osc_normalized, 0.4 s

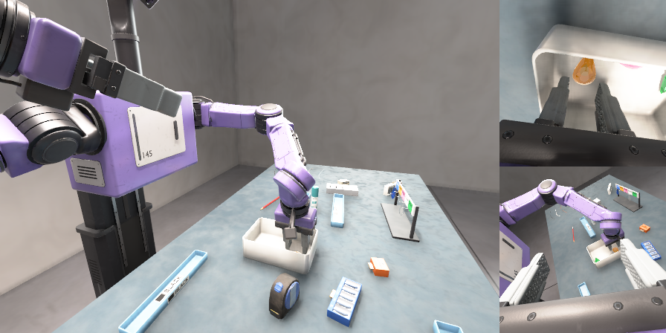R 368 -272 1228, 20 91 -36, 94 -28 -20, 94. L 513 40 836, 1 25 -97, -100 8 1, 36. Base. Camera 616 -519 1223, -37 88 -28, 92 38 -2

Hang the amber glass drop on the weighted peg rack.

[0.000, 0.000, 0.000, 0.000, 0.000, 0.000, -1.00, -0.003, -0.016, 0.008, 0.261, -0.028, 0.016, 0.23, 0.000, 0.000, 0.000]
